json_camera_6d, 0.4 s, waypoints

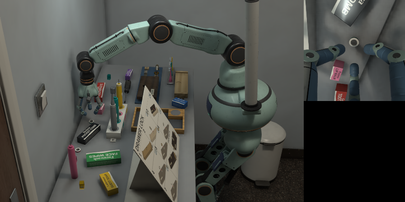R -286 44 1868, 0 85 53, -94 -18 29, 38, tips 0 -27 146, 24 14 147, -23 13 146. Base. Camera 1099, 0 -85 -53
{"arm": {"position": [-0.286, 0.044, 1.868], "rotation": [-0.339, 0.502, -0.796, -0.941, -0.177, 0.290], "gripper": 0.038, "thumb": [0.000, -0.027, 0.146], "index": [0.024, 0.014, 0.147], "middle": [-0.023, 0.013, 0.146]}, "base": [0.000, 0.000, 0.000]}

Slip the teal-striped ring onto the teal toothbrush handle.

{"arm": {"position": [-0.284, 0.088, 1.895], "rotation": [-0.331, 0.503, -0.798, -0.944, -0.173, 0.282], "gripper": 0.038, "thumb": [0.000, -0.027, 0.146], "index": [0.023, 0.013, 0.146], "middle": [-0.023, 0.013, 0.146]}, "base": [0.000, 0.000, 0.000]}
